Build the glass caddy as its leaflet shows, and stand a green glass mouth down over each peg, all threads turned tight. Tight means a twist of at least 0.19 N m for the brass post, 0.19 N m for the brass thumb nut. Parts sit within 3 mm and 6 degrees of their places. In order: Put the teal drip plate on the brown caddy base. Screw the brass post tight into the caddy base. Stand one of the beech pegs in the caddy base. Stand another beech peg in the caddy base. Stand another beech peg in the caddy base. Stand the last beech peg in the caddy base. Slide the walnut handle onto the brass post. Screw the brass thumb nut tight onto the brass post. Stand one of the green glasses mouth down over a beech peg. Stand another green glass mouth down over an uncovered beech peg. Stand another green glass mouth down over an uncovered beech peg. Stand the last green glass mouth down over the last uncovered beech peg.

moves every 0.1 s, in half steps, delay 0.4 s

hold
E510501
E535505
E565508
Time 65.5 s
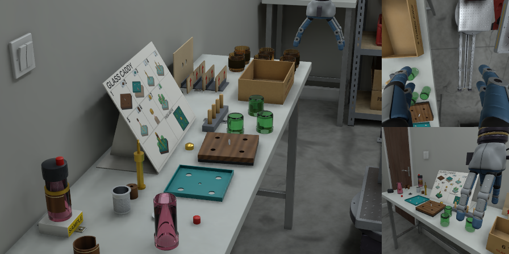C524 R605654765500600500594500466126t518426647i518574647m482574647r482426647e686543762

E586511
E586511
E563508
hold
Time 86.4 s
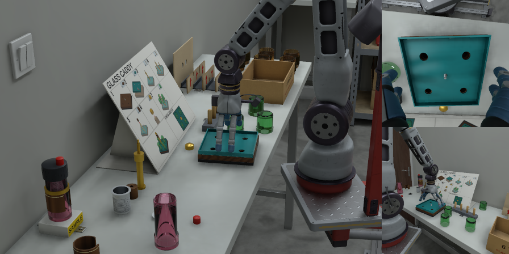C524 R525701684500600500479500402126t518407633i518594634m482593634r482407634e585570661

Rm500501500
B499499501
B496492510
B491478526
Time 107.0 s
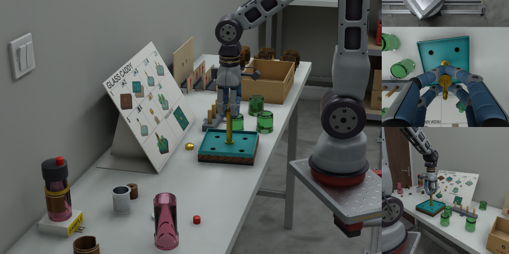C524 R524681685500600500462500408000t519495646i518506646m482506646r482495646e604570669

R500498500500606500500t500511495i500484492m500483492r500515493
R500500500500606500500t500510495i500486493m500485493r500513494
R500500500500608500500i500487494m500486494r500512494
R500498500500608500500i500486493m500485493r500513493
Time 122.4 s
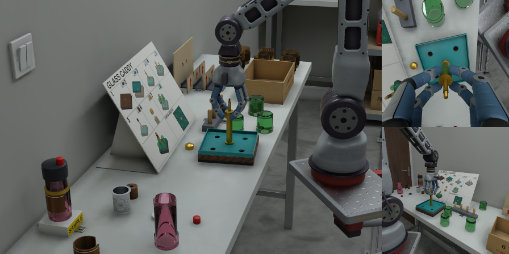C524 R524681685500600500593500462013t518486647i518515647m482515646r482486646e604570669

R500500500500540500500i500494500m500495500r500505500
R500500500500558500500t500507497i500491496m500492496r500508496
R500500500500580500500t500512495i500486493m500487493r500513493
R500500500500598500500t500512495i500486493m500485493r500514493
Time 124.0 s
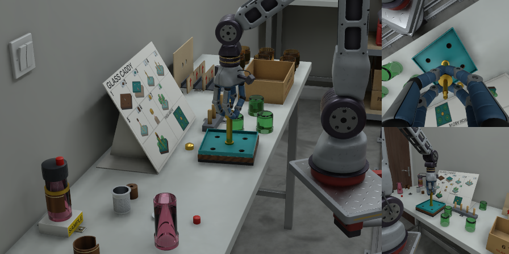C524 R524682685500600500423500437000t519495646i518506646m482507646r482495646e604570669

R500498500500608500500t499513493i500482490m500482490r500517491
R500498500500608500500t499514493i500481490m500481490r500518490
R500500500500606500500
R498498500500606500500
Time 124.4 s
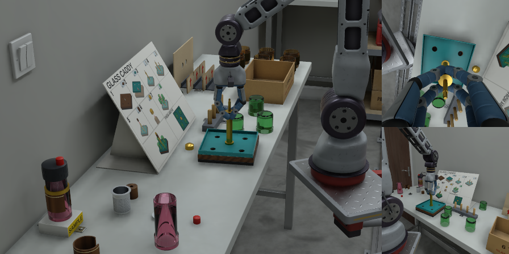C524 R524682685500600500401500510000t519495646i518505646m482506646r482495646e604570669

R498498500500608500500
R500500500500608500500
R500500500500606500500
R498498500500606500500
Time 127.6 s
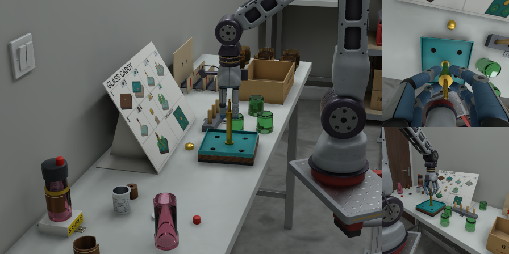C524 R524681684500600500500500600014t519485646i518515647m482515646r482485646e604570669

R500500500500394500500
R500500500500394500500
R500500500500392500500
R500500500500392500500
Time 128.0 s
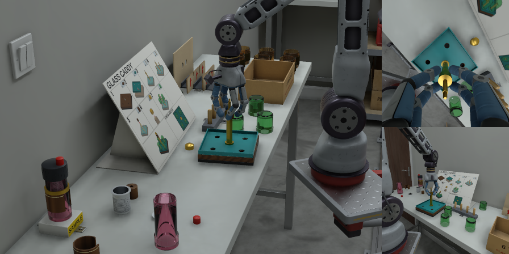C524 R524681684500600500429500570014t519485646i518515647m482515646r482485646e604570669

R500500500500394500500
R500500500500394500500
R500500500500394500500
R500500500500392500500
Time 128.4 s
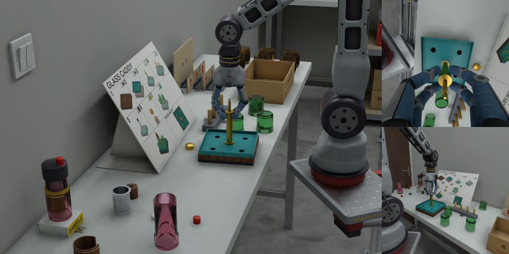C524 R524681684500600500400500499014t519485646i518515647m482515646r482485646e604570669

R500500500500392500500
R500500500500394500500
R500500500500394500500
R500500500500394500500
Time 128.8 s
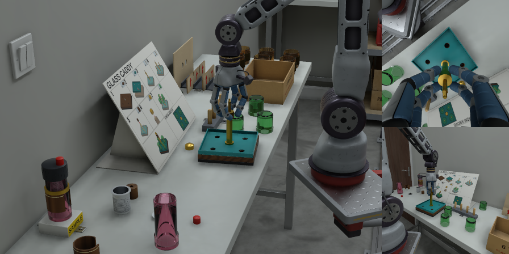C524 R524681684500600500430500428014t519485646i518515647m482515646r482485646e604570669

R500500500500394500500
R500500500500392500500
R500500500500392500500
R500500500500394500500
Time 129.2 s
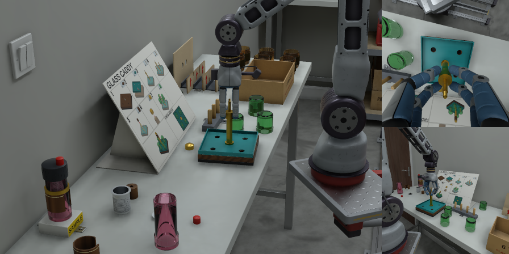C524 R524681684500600500502500400014t519485646i518515647m482515646r482485646e604570669

R500500500500400502500
R500500500500436502500
hold
hold
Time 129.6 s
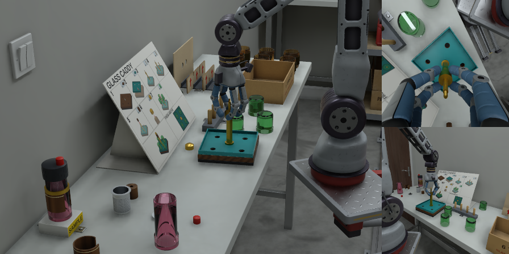C524 R524681684500600500572500431014t519485646i518515647m482515646r482485646e604570669

hold
Rt500503500i500496500m500497500r500503500
R500500500500504500500t500504500i500495500m500496500r500504500
R500500500500508500500t500504500i500495500r500504500
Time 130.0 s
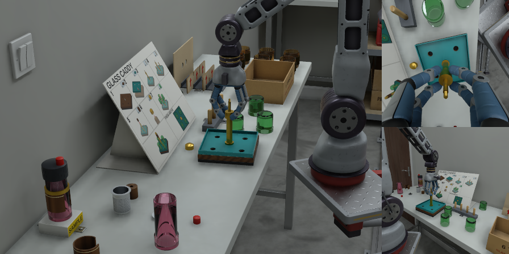C524 R524681684500600500593500462014t519485646i518515647m482515646r482485646e604570669

R500500500500510500500t500504500i500495500m500496500r500505500
R500500500500514500500t500504500i500495500m500496500r500505500
R500500500500522500500t500504500i500494499m500496500r500505500
R500500500500540500500t500504500i500495499m500496500r500505500
R500500500500560500500t500499500m500495500
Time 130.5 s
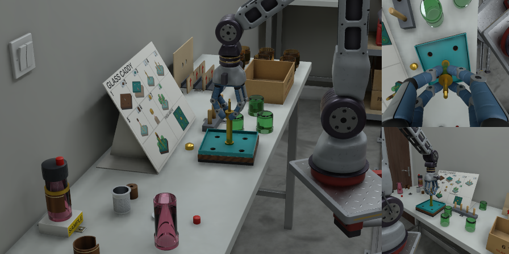C524 R524681684500600500591500459006t519489646i518511647m482512646r482488646e604570669

R500500500500580500500t500505498i500492497m500493497r500507497
R500500500500594498500t500510496i500486494m500487494r500512494
R498500500500600498500t500511496i500485493m500486493r500514493
R498500500500602500500
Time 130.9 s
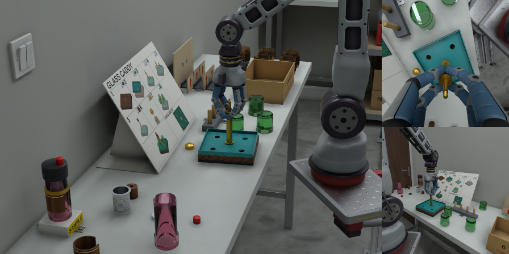C524 R524681685500600500579500439000t519492647i518507647m482509647r482494647e605570669

R500500500500602500500t499508496i500486493m500485493r500514493
R500500500500602500500t499510495i500484492m500483492r500516492
R500500500500602500500t499509496i500486493m500487494r500512494
R500498500500602500500t500508496m500488494
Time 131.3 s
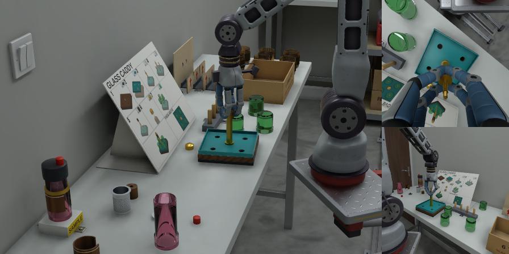C524 R524682685500600500522500403000t519496646i518503646m482507646r482495646e604570669

R500500500500602500500
R500500500500602500500
R500498500500602500500t499508496
R500500500500602500500
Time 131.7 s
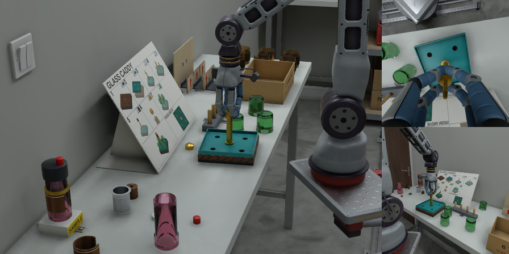C524 R524682685500600500450500414000t519495646i518504646m482505645r482497645e604570669

R500500500500602500500
R500500500500602500500
R500500500500602500500
R500498500500602500500
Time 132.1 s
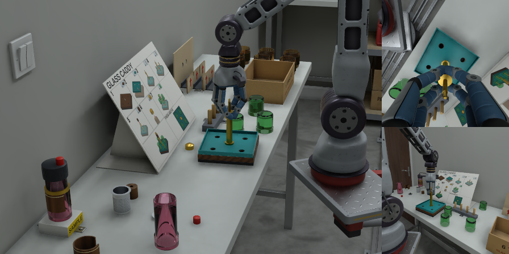C524 R524682685500600500404500471000t519495646i518503646m482504645r482497645e604570669

R500500500500602500500
R500500500500596500500
R500500500500560500500
R500500500500522500500t500511495i500485492m500485493r500513493
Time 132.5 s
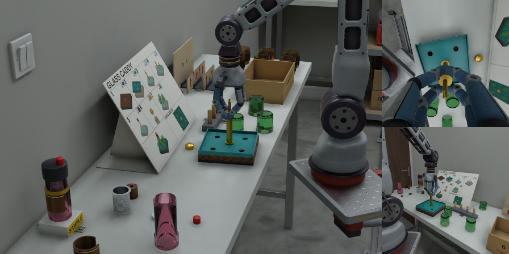C524 R524682685500600500410500544000t519495646i518503646m482504645r482497645e604570669

R500500500500500500500t500513494i500483491m500483491r500514492
R500500500500496500500
hold
hold
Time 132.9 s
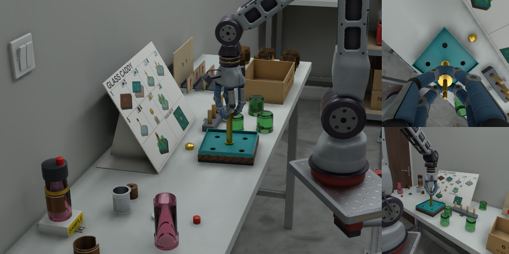C524 R524682685500600500446500584000t519493647i518503646m482506646r482498645e604570669

hold
Rm500483492
Rt499509495i500489493m500488494r500509495
Rt499496499i500505499m500503499r500493500
Rt500483500i500520501m500517501r500478502
Rt500481500i500524501m500521501r500475502
Ri500524501m500519501r500473502
Rt500494500i500511500m500509500r500488500
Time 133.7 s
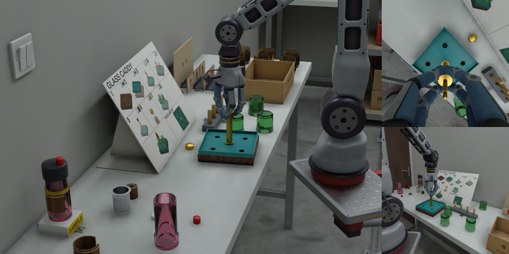C524 R524682685500600500445500584000t519493647i518503646m482506646r482498645e604570669

Ri500503500r500497500
Ri500499500
R505500503
R512500508
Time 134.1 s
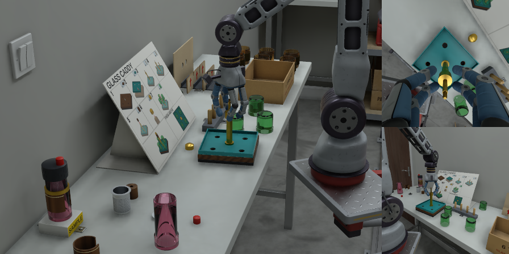C524 R524682685500600500445500584034t519475646i518525647m482524646r482476646e604570669

R516500511
R518500511
R514500507
hold
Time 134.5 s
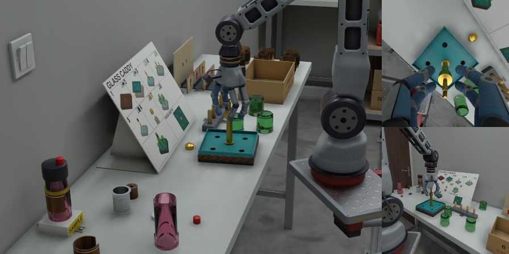C524 R525682685500600500445500584039t519473647i518528646m482527646r482473646e604570669

R500500502
hold
Rt500501500
Rt500504500i500496500m500496500r500504500
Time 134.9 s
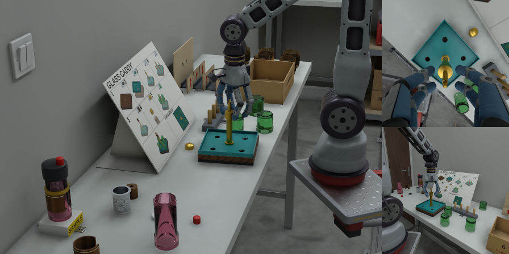C524 R528682687500600500445500584038t519473647i518527646m482527646r482473646e607570668

R498502500t500505500i500495500m500495500
Rt500505500r500505500
Rt500505500i500495500m500495500r500504500
Rt500505500i500495500m500495500r500504500
Rt499500500i500495500r500504500
Rt500499500i500495500m500495500r500504500
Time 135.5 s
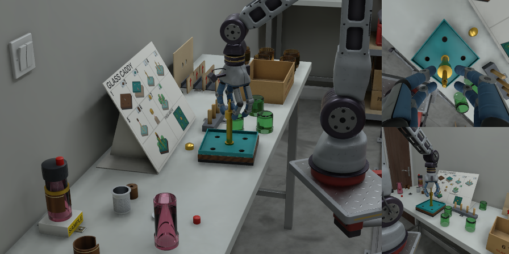C524 R528682687500600500445500584032t519476647i518525646m482525646r482475646e607570668

Ri500499500m500495500r500504500
Rr500504500
Ri500501500m500495500r500504500
Rm500495500r500504500
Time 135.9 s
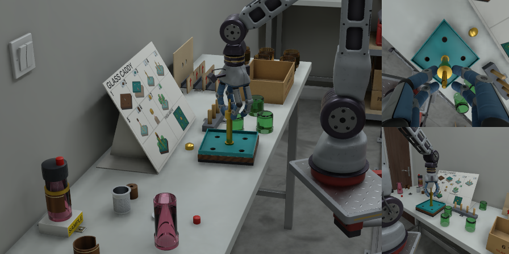C524 R528682687500600500445500584024t518479647i518520647m482519646r482480646e607570668

Rm500495500r500504500
Rm500495500r500504500
Rm500495500r500505500
Rm500495500r500505500
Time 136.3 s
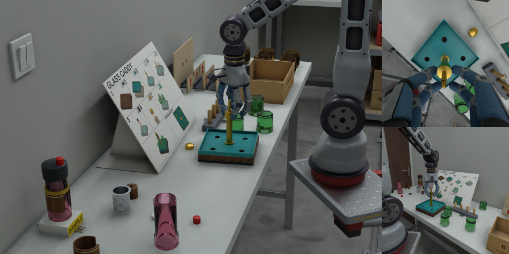C524 R528682687500600500445500584025t519478647i518519647m482514646r482485646e607570668

Rm500496500r500505500
Rr500505500
Rt500508497i500489496m500490495r500510495
Rt500519492i500474488m500475485r500524486
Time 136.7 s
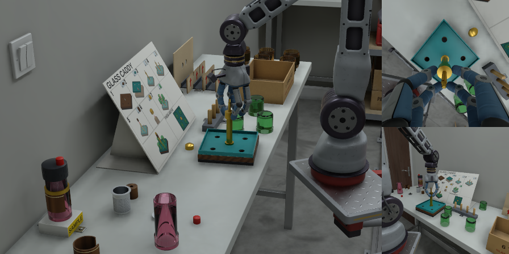C524 R528682687500600500445500584025t519478647i518520647m482508647r482489646e607570668

Rt500528487i500462479m500464474r500534475
Rt500528486i500462478m500464473r500535475
Rm500464474
hold
Rt500527487
hold
R500500498500502500500
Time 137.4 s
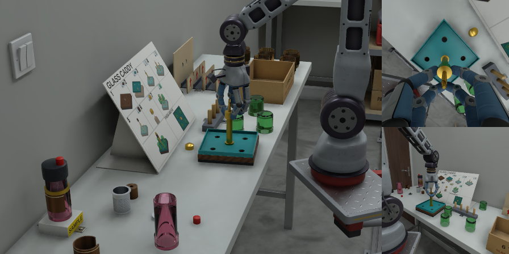C524 R528682687500600500445500584019t519481646i518517646m482504646r482495645e607570668

R500500498500506500500
R500500498500512500500
R502500498500516500500
R502500498500516500500
R502500498500516500500
R500500498500514500500
R500500498500514500500
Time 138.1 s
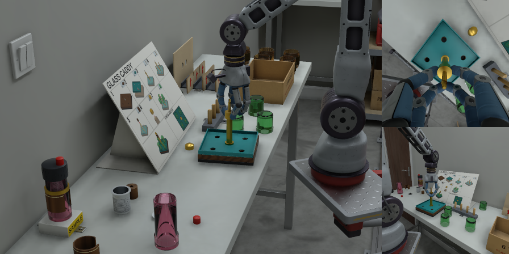C524 R528682687500600500449500586019t518482646i518517646m482504646r482495645e607570668

R500500498500512500500
hold
hold
R500500500500504500500
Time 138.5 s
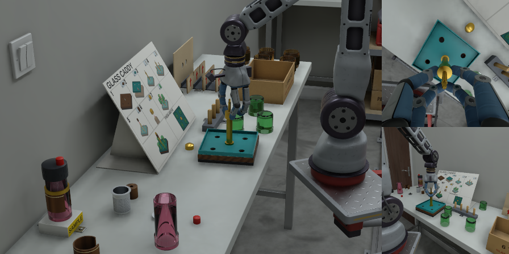C524 R528682686500600500459500591019t518482646i518517646m482504646r482495645e607570668

R500500498500508500500
R500500498500512500500
R502500498500516500500
R502500498500518500500
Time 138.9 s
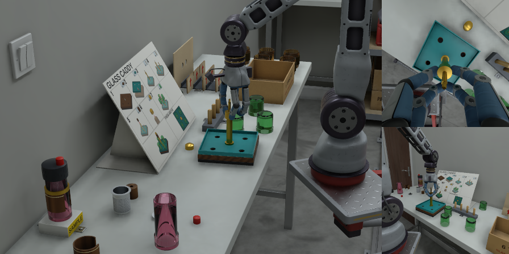C524 R528682686500600500464500593019t518482646i518517646m482504646r482495645e607570668

R501500496500522500500
R499500496500524500500
R499500496500522500500
R499500496500522500500
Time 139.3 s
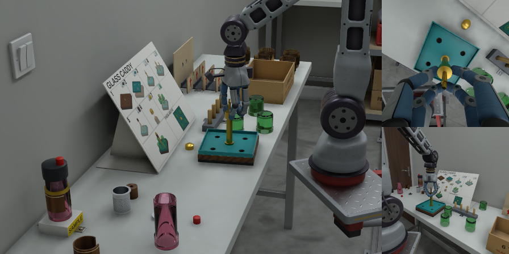C524 R529682686500600500472500596019t518482646i518517646m482504646r482495645e607570668

R499500496500522500500
R500500498500514500500
hold
hold
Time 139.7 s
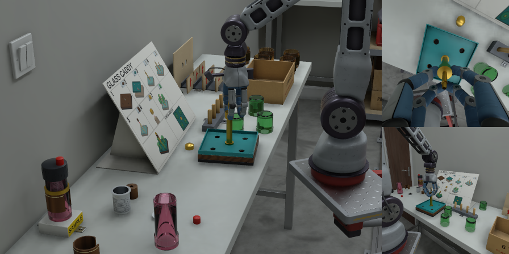C524 R529682685501600500488500599019t518482646i518517646m482504646r482495645e608570668

R500500498500504500500
R500500498500508500500
R500500498500512500500
R500500498500516500500
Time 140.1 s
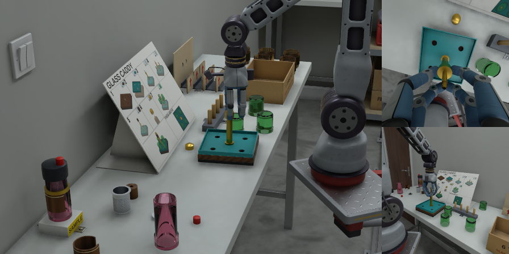C524 R529682685501600500498500600019t518482646i518517646m482504646r482495645e608570668

R499500496500520500500
R499500496500522500500
R499500496500524500500
R499500496500524500500
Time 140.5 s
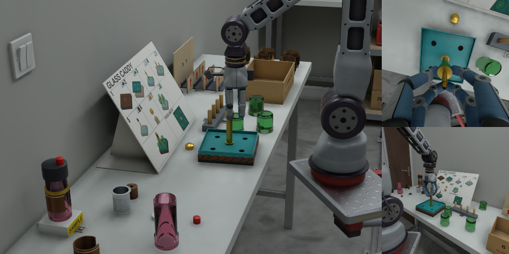C524 R529682685501600500503500600019t518482646i518517646m482504646r482495645e608570668

R499500496500522500500
R499500496500522500500
hold
R500500498500506500500
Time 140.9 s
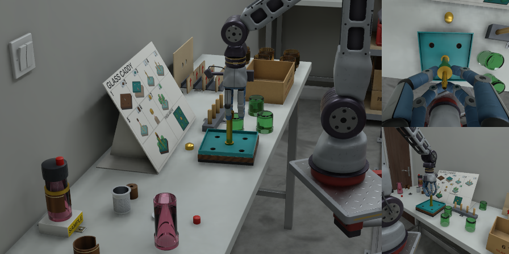C524 R529682684501600500518500598019t518482646i518517646m482504646r482495645e608570668

hold
hold
R500500500500504500500
R500500498500508500500
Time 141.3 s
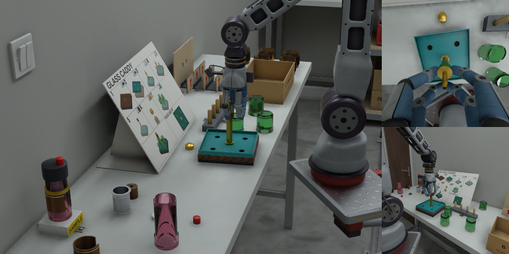C524 R529682683500600500531500595019t518482646i518517646m482504646r482495645e608570668

R500500498500514500500
R500500498500516500500i499462478
R498500498500518500500i499462479
R498500498500518500500i499462479
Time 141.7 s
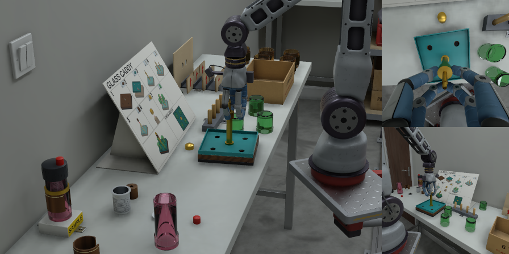C524 R529682683500600500533500595019t518482646i518517646m482504646r482495645e608570668

R500500498i498462478
Ri498462478
Ri498462478
Ri498462478
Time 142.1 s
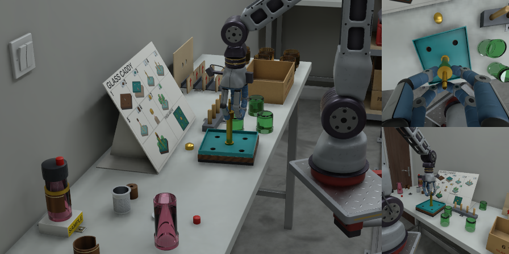C524 R528682683500600500542500591019t518482646i518517646m482504646r482495645e608570668

Ri498462478
Ri498462478
Ri498462478
Ri498462478
Ri498462478
Ri498462478
Ri497462478
Ri497462478
Rt501514495i498479492m500480490r500519490
Rt500499500i500499500m500499500r500501500
Ri500501500m500501500r500499500
R500502498
Rt500500499m500500499r500500499
R500500500500502500500i500500499m500500499r500500499
Rt500495500i500503500m500504500r500496500
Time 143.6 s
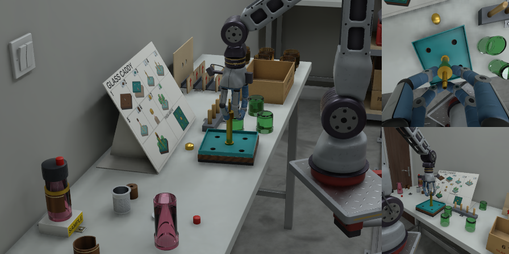C524 R528682683500600500546500589022t517480646i518519647m482505647r482493646e608570668

R500500500t501490501i500508500m500512500r500488501
Rt501490501i500509500m500516500r500484501
Rt501495500i500505500m500515500r500486500
Rt501500500i500501500r500491500
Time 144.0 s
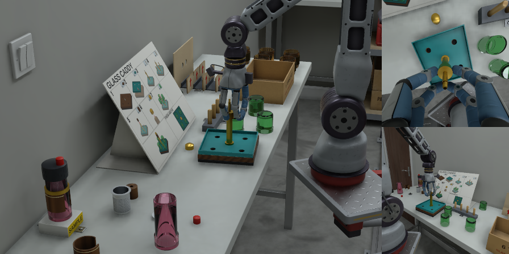C524 R528682683500600500547500588025t517479645i518520646m482507646r482492646e608570668

Rt500502500i500498500r500496500
R500490500t500503500
R500470500t500503500m500501500
R500444500
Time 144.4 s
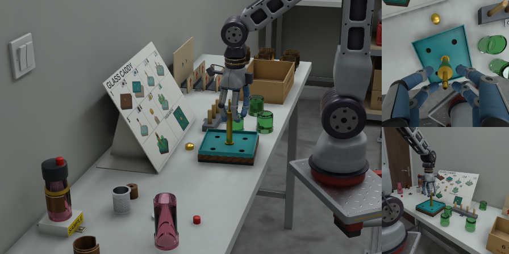C524 R528682682500600500547500588042t518470646i518528646m482522646r482477646e608570668

R500424500
R497418505
R493430514
R487452527
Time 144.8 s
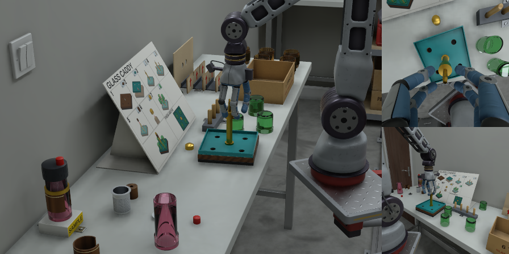C524 R528678682500600500547500588037t519473646i518526646m482525646r482475646e610570668

R480476543
R475496550500482500500
R475510550500450500500
R478518543500426500500
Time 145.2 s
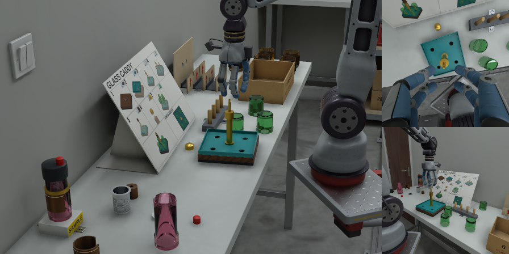C524 R527662685500600500547500588036t519474646i518526646m482526646r482475646e616571667

R481520537500418502500
R484520532500414502500
R486520529502412500500
R487520527502412500500
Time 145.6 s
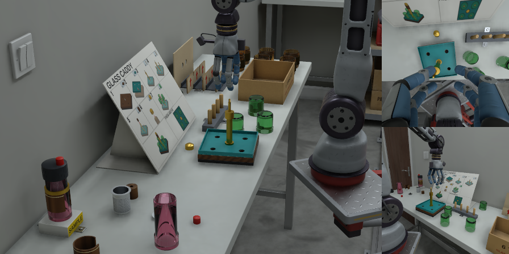C524 R522662695500600499525500597036t519474646i518526646m482526646r482475646e610570667

R487518525500414500500
R487518525500414502500
R489518525500414500500
R490518522500412500500
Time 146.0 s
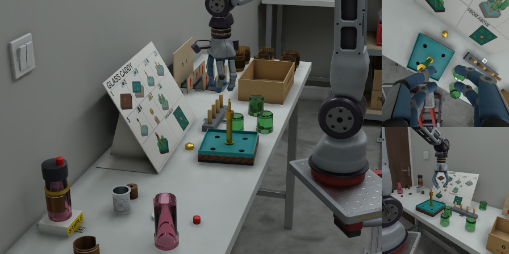C524 R519666702501600500462500593036t519474646i518526646m482526646r482475646e603570669

R488518523500412500500
R488518523500414502500
R488518523500414502500
R488518523502414500500
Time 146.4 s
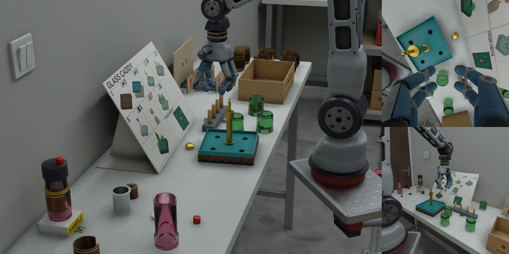C524 R516670707501600500415501552036t519474646i518526646m482526646r482475646e597570672

R488518523502412500500
R488518523500412500500
R489518525500414500500
R489520525500414500500
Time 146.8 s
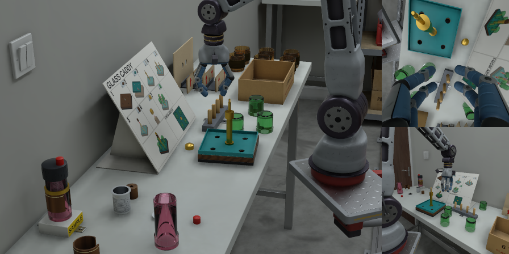C524 R514674712500600500400500491036t519474646i518526646m482526646r482475646e592571674

R489520525500414500500
R489522525500412502500
R487522525500412502500
R485524527502414500500
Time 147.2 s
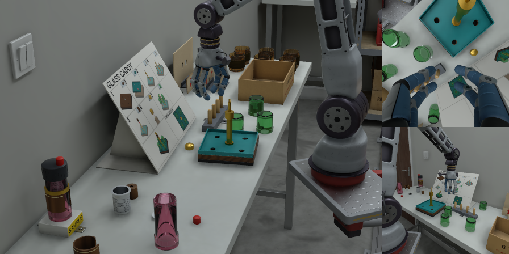C524 R512678717500600500426500433036t519474646i518526646m482526646r482475646e587572678

R484528532502414500500
R487532527500426500500
R493538516500450500500
R496532509500474500500
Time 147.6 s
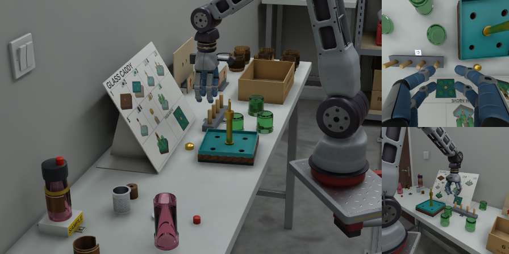C524 R509683722500600500481500402036t519474646i518526646m482526646r482475646e582573681

hold
R500504500
hold
hold
